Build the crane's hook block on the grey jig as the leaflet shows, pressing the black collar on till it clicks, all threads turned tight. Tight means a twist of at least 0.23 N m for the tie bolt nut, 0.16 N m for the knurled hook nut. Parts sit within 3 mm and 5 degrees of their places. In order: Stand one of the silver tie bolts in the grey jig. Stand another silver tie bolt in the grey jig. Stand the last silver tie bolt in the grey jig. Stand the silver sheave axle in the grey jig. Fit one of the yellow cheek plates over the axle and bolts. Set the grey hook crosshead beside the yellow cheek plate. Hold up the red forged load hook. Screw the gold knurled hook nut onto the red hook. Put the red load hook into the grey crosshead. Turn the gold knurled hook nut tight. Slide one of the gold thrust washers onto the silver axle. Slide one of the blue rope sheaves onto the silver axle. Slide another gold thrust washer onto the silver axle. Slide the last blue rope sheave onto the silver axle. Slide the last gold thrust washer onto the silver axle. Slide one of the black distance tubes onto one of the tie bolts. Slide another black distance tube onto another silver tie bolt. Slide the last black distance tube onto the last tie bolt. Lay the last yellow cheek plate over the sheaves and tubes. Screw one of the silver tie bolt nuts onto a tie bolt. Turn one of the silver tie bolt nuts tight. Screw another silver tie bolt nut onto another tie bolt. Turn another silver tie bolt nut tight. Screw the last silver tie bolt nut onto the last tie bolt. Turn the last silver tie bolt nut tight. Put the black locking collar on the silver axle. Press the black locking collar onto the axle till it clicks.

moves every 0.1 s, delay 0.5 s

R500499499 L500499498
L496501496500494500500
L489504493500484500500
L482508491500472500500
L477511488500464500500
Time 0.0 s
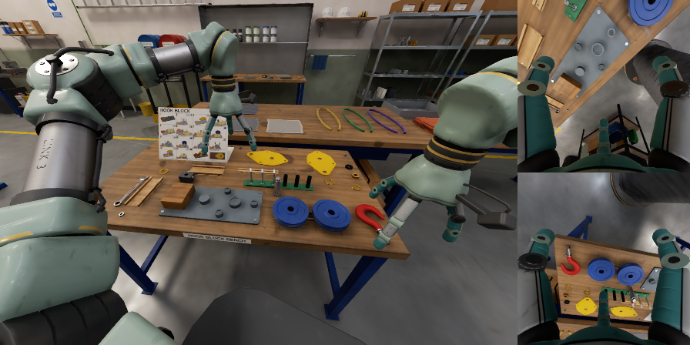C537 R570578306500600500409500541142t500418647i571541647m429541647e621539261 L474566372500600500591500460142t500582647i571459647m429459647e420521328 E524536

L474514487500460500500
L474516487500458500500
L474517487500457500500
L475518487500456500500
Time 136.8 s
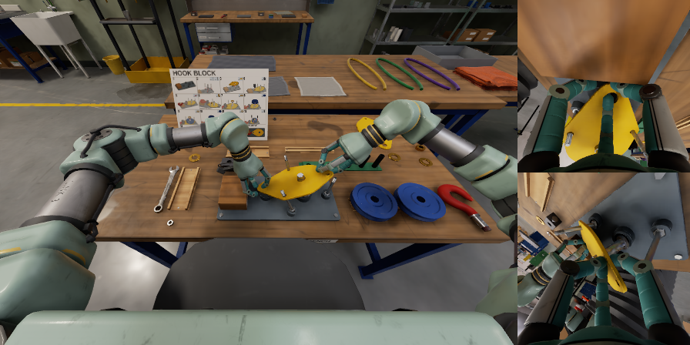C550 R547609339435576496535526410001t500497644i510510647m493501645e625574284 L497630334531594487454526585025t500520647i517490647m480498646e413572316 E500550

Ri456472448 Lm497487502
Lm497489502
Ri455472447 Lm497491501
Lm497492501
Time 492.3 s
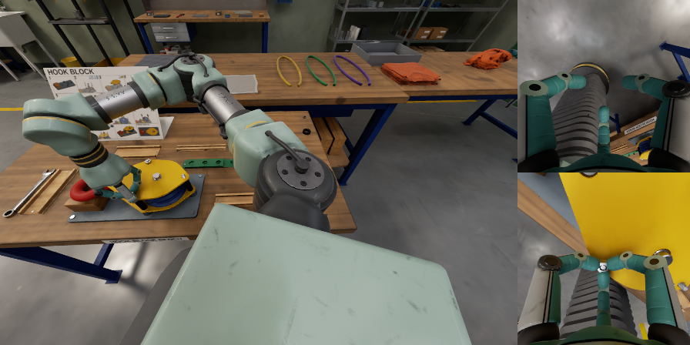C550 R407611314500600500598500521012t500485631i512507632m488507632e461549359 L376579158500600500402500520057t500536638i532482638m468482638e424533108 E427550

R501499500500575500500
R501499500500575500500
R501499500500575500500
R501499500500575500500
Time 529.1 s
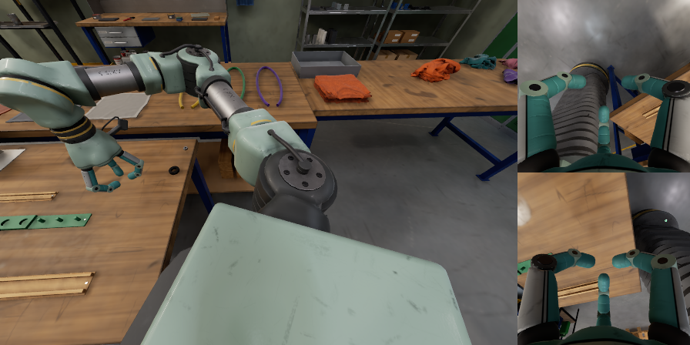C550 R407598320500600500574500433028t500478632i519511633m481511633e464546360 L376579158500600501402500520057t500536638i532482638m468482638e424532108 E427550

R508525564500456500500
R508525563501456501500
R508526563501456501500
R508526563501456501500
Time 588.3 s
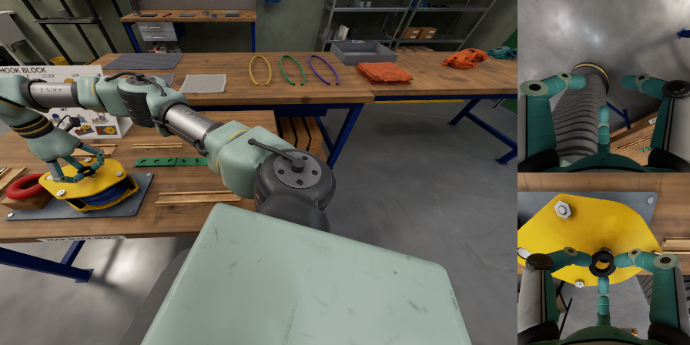C550 R368605331500600500589500454034t500473632i521512632m479512632e438552338 L376579158500600501402500520057t500536638i532482638m468482638e425532108 E427550

R502498500501500498500
R502499500503500497500
R502499499504500496500
R503501500504500496500
R502505499
R502509500
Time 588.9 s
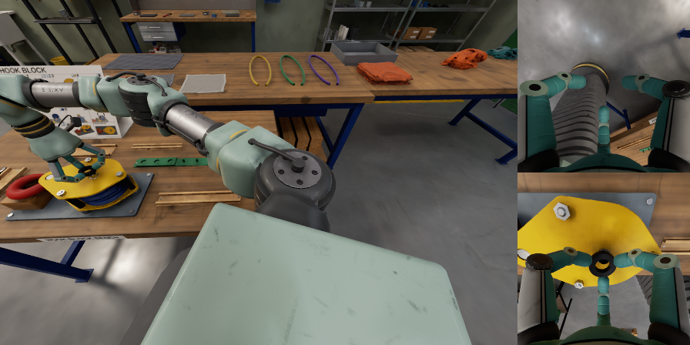C550 R368605332500600500589500454034t500473632i521512632m479512632e439553339 L376579158500600500402500520057t500536638i532482638m468482638e425532108 E427550

R502512500
R502512501
R502509500
hold
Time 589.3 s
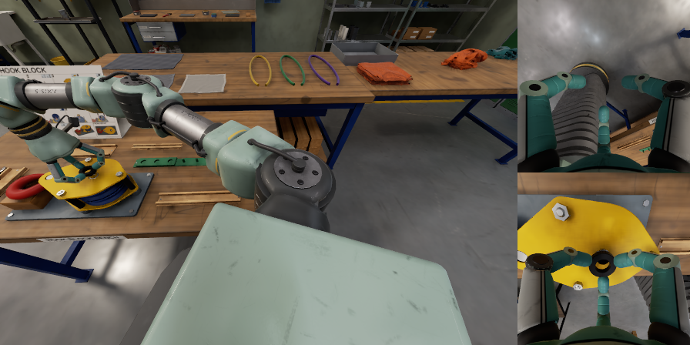C550 R369605332504600504589498454034t500473632i521512632m479512632e437551336 L376579158500600500402500520057t500536638i532482638m468482638e425532108 E427550

hold
hold
R502502500t500506498i494496497m506496497
Rt500502499i498498499m502498499
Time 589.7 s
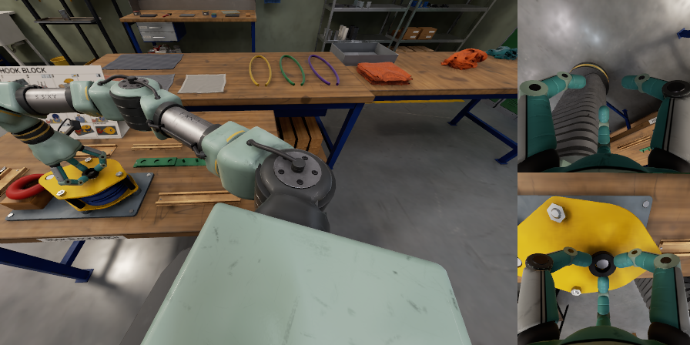C550 R369609332505600505589498454034t500473632i521512632m479511632e436553336 L376579158500600500402500520057t500536638i532482638m468482638e425532108 E427550

Rt500499500i501500500m499500500
Rt500498500i502501500m498501500
Rt500497500i503502501m497502500
hold
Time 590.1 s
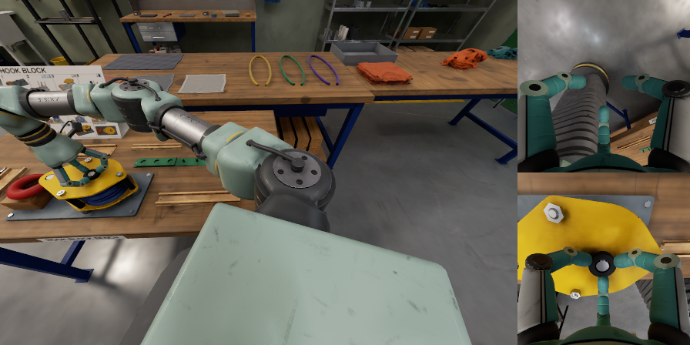C550 R368610332505600505589498454034t500473632i521512631m479511632e436554336 L376579158500600501402500520057t500536638i532482638m468482638e424532108 E427550

R502499500500500500500t500498500i502502501
R501492501
R501487501t500501500i498499501m503499500
R500486501t500510500i491494501m510495500
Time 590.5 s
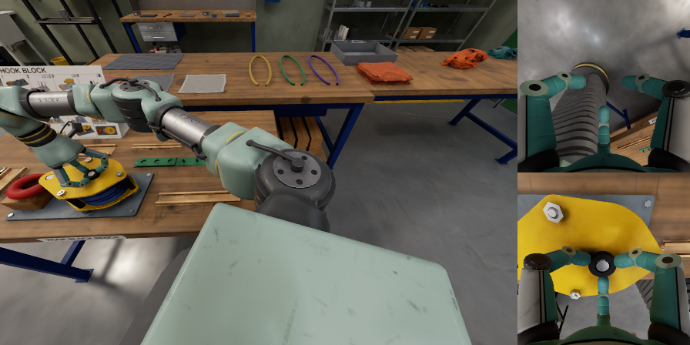C550 R369610332505600505589498454037t500471632i522512630m477512632e436554336 L376579158500600501402500520057t500536638i532482638m468482638e424532108 E427550

Ri491494501m510495500
Rt500512500i494496500m504498500
Rt500508500i496498500m504498500
Rt500502497i492496495m508495495
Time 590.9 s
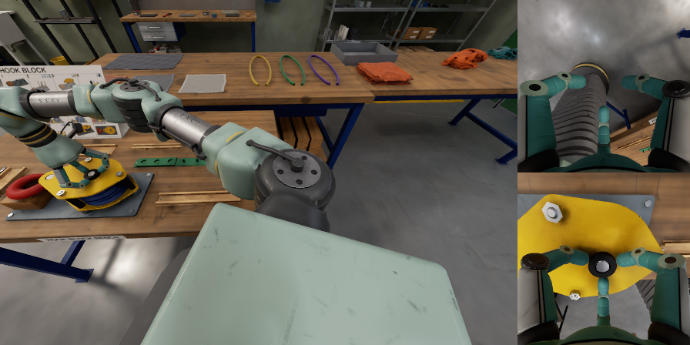C550 R369610332505600505589498454042t500469632i524514632m475513632e436554336 L376579158500600500402500520057t500536638i532482638m468482638e425532108 E427550

Rt500499500i498499500m502499500
Rt500503499i495497497m505497497
Rt500512494i487492490m513493490
Rt500500501i500500501m500500501
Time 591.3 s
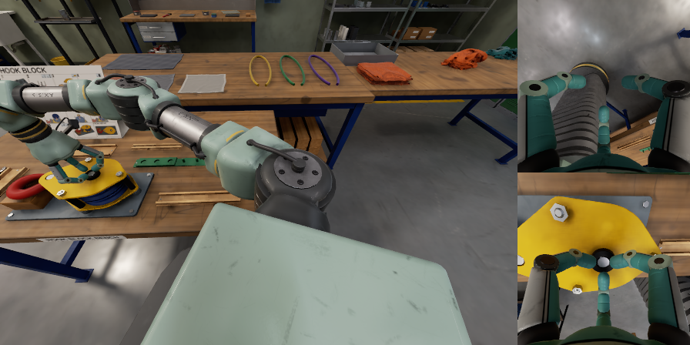C550 R368607332505600505589498454021t500481632i516509633m484509633e436552335 L376579158500600501402500520057t500536638i532482638m468482638e425532108 E427550

Rt500498503i506503504m495503504
R502502500
R502506500
R502508500
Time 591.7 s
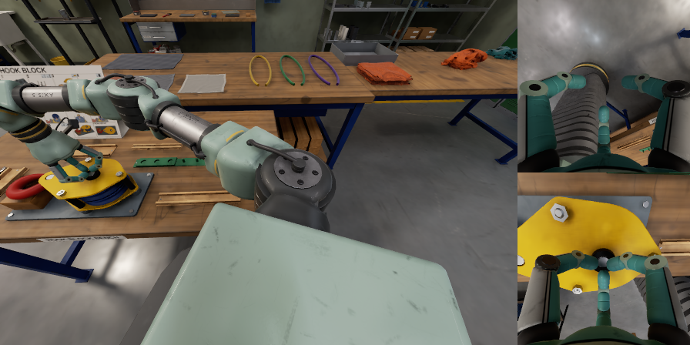C550 R368607332505600505589498454011t500484631i510506630m489506630e436552335 L376579158500600501402500520057t500536638i532482638m468482638e425532108 E427550

R502509501
R502510501
R503512501t500499501m499500501
R503515501
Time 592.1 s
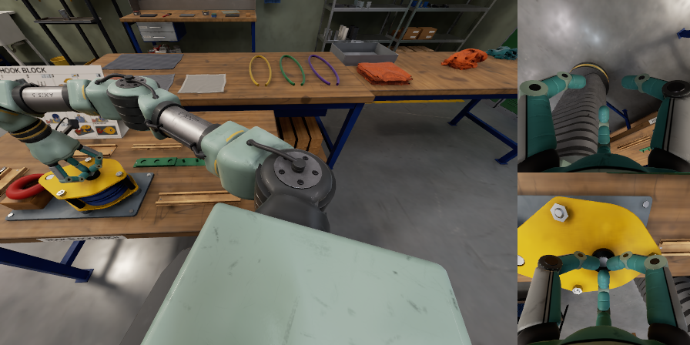C550 R368607332505600505589498454013t500485633i513507632m488507632e436552335 L376579158500600501402500520057t500536638i532482638m468482638e425532108 E427550

R503517501
R503517501t500499502i500501501m498500502
Rt500502500i496499499m502498500
Rm502498500
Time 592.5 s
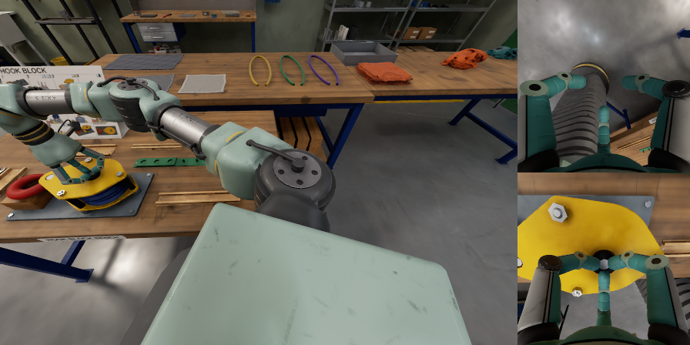C550 R368609332504600505589498454014t500485631i514507632m488508631e436553335 L376579158500600501402500520057t500536638i532482638m468482638e424532109 E427550

hold
hold
hold
R504509500
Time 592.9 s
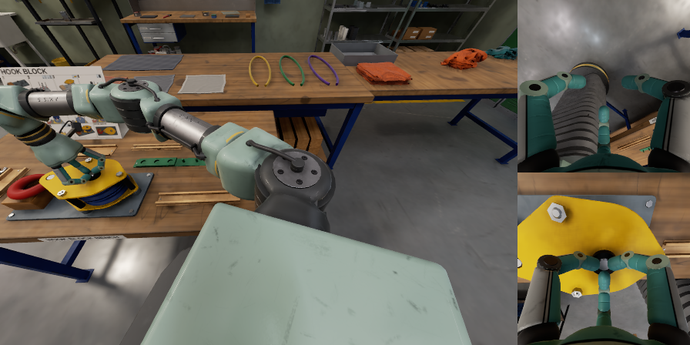C550 R367609332504600505589499454014t500485630i513507630m488508630e435554336 L375579159500600501402500520057t500536638i532482638m468482638e423532109 E427550

R504503500
R504497500
R504492500
R504492500t500496502i504502502m496502502
Rt500488503i511506502m489506502
R503495500t500484503i516508502m485509502
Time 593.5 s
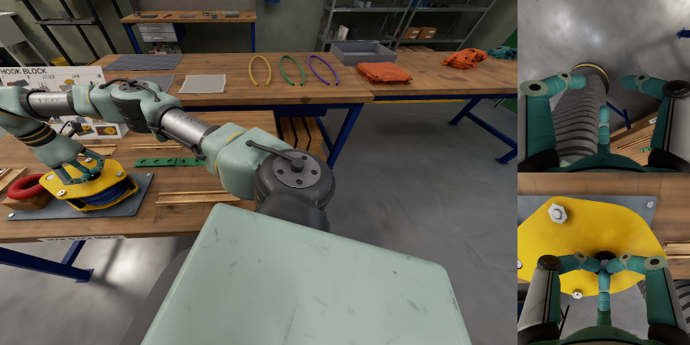C550 R367610332503600505589499454009t500486629i510506629m490506628e435554336 L375579159500600501402500520057t500536638i532482638m468482638e423532109 E427550

R502497500t500487502i513507502m487507502
hold
R501500500t500498499
R501505501
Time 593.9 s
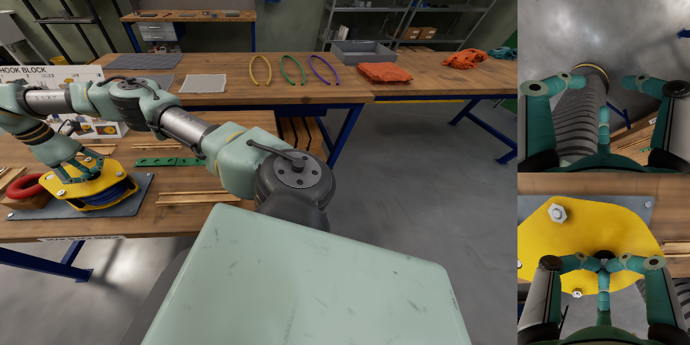C550 R368608332505600505589498454010t500486631i510506630m489506630e436553335 L376579158500600500402500520057t500536638i532482638m468482638e425532108 E427550

R502509501t500502499i496498500m504498500
R502509501t500503500
R502506500i495497500m504498500
Rt500506500m504498500
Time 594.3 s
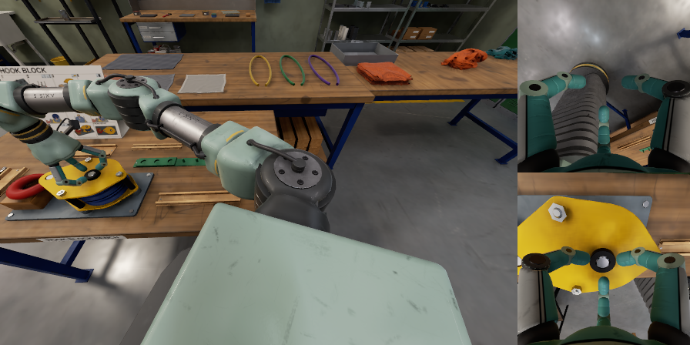C550 R368607332505600505589498454043t500470634i525514633m475514632e436552335 L376579158500600501402500520057t500536638i532482638m468482638e425532108 E427550

Rt500502499i498499499m502499499
hold
R502500500
hold
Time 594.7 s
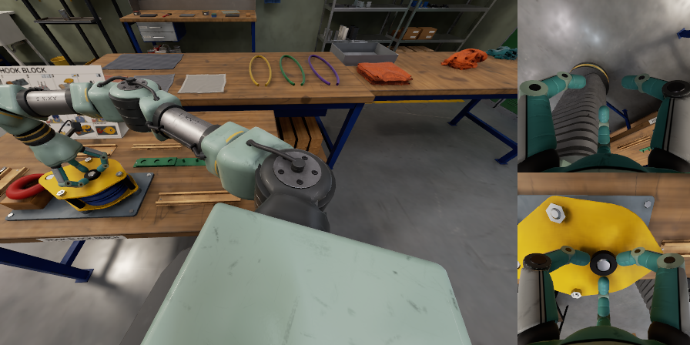C550 R368610332505600505589498454040t500471633i523514633m476514633e436553335 L376579158500600501402500520057t500536638i532482638m468482638e425532108 E427550

hold
R502497500
R502495500
R502494500
R502493500
Rt500502500i497499499m502499499
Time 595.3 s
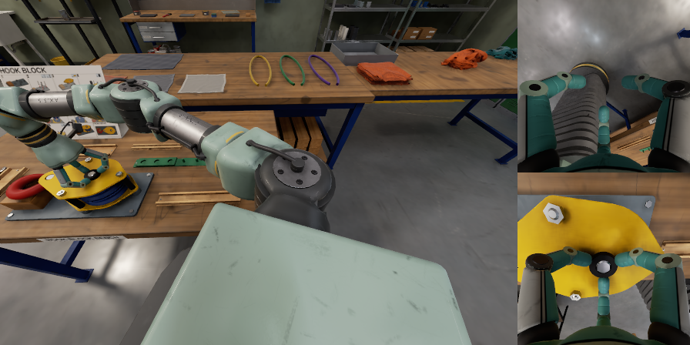C550 R368610332505600505589498454036t500473632i522513632m478513632e436554335 L376579158500600501402500520057t500536638i532482638m468482638e425532108 E427550

R502496501i498499499
hold
Rt500502499i499499500m501499500
Ri499499500m501499500
Ri499499500m501499500
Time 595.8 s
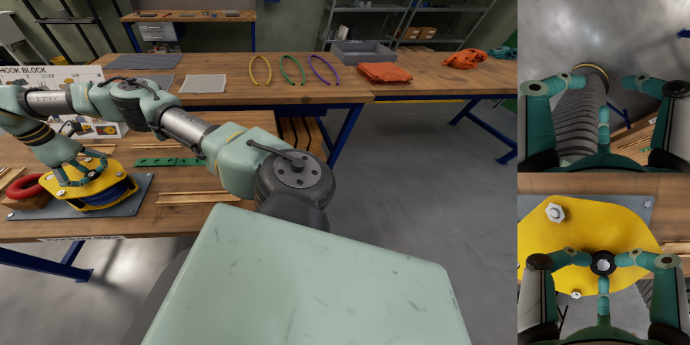C550 R368609332505600505589498454035t500473632i522512632m479512632e436553335 L376579158500600500402500520057t500536638i532482638m468482638e425532108 E427550

hold
R501498500t500497501i504502501m497502501
R501497500t500494501i507504501m493504501
R502496500t500493501i508505501m492505501
R502491500
R502483500
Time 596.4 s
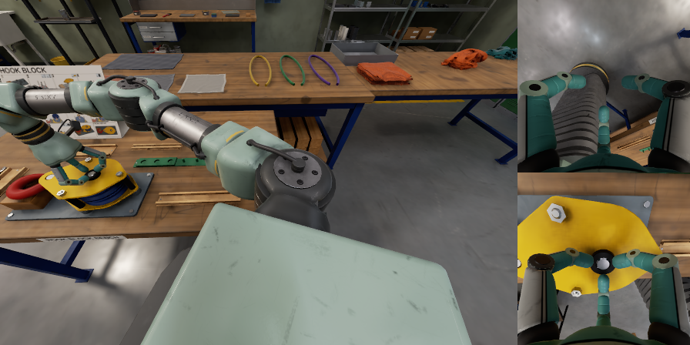C550 R368608332505600505589498454030t500476631i519511631m481511631e436553335 L376579158500600501402500520057t500536638i532482638m468482638e425532108 E427550

R506472500t500497505i508504509m492504509
R514461500499500501500t500491511i510506513m490506513
R529457499t500491511
R545457498498500502500t500493507
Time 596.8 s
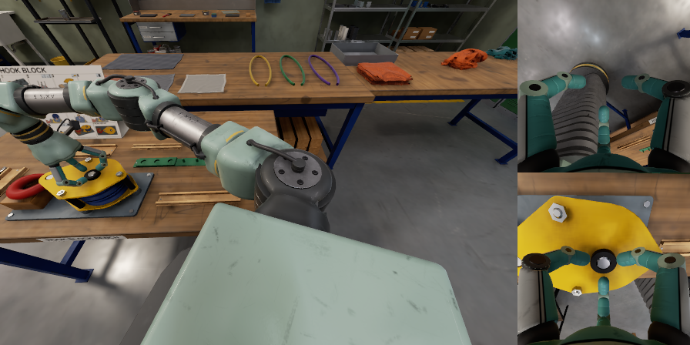C550 R368608332505600505589498454044t500469633i526515632m474515632e436552335 L376579158500600501402500520057t500536638i532482638m468482638e425532108 E427550

R559462497498500502500
R568468496497500502500e551492546
R572471496497500502500t500499500e550498542
R572473496t500499500e550499537
